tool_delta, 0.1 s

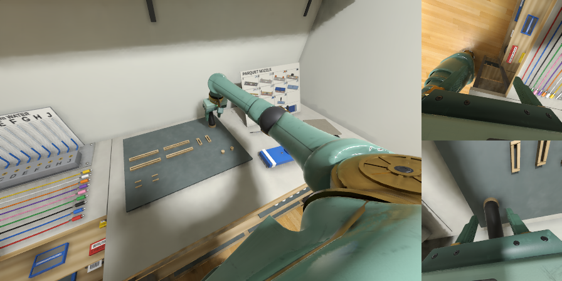R 12 440 637, -9 97 24, -91 2 -42, 62. L -476 361 -38, 0 100 1, -47 -1 88, 100. Base. Head -37 44. Camera 521, 0 70 72, 100 0 0

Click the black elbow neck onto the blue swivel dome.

R499500527500500500500 L500500500
